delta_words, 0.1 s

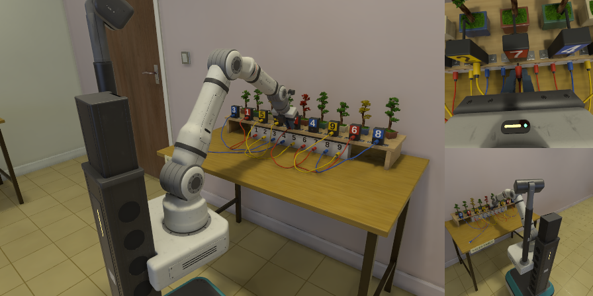R 309 442 1400, 39 81 43, 75 -1 -66, 13. Base. Camera 568, -1 36 93, 100 4 0

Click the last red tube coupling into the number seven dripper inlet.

R right 8 away 9 tipaway 0 close 13 B500500500
